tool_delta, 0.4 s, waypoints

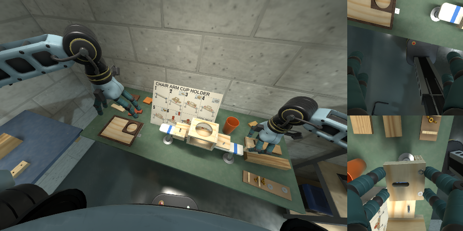R 356 474 218, 1 100 0, -29 1 -96, 50, tips 19 -33 131, 19 33 131, -19 34 131, -19 -31 131. L -202 325 283, 0 100 0, 99 0 -11, 112, tips 19 66 131, 19 -66 131, -19 -66 131, -19 66 131. Base. Camera 698, 0 78 62, 100 0 0

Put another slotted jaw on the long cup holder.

R395515495499499502485t500515497i500476494m500476494r500524493 L500499500500500500500
